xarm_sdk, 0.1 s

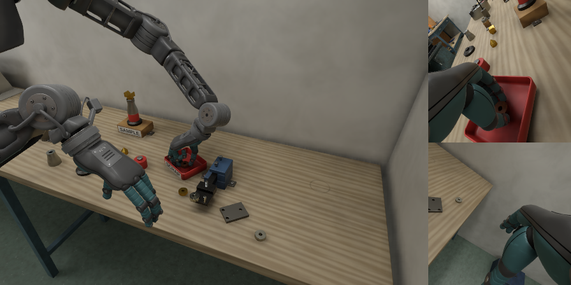R 459 -23 200, 0 0 -100, 100 0 0, 96, tips 15 -12 123, 21 106 124, 4 106 125, -13 107 122. L 372 331 19, 0 0 -100, 96 27 0, 22, tips 15 -29 124, 24 -64 125, 6 -66 125, -10 -43 56. Base. Camera 763 -308 597, -34 76 -56, 92 40 -1
right.set_servo_cartesian([458.8, -22.6, 200.1, 180.0, 0.0, 90.1])
right.set_gripper_position(850)
right.move_thumb(14.9, -12.0, 123.1)
right.move_index(21.1, 105.7, 124.2)
right.move_middle(3.9, 106.3, 125.3)
right.move_ring(-12.6, 106.7, 121.6)
left.set_servo_cartesian([371.8, 331.1, 18.9, 179.9, 0.1, 105.7])
left.set_gripper_position(194)
left.move_thumb(14.7, -28.6, 124.5)
left.move_index(23.6, -64.5, 125.0)
left.move_middle(5.5, -66.5, 125.2)
left.move_ring(-9.8, -43.0, 55.8)
base.move(0.0, 0.0, 0.0)

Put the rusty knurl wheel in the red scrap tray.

right.set_servo_cartesian([458.7, -22.7, 200.0, 180.0, 0.0, 90.1])
left.set_servo_cartesian([371.7, 331.2, 18.3, 179.9, 0.1, 105.7])
left.set_gripper_position(253)
left.move_thumb(14.7, -25.1, 124.4)
left.move_index(23.5, -68.9, 125.0)
left.move_middle(5.5, -71.0, 125.1)
left.move_ring(-9.8, -43.1, 55.7)
base.move(0.2, 0.0, 0.0)
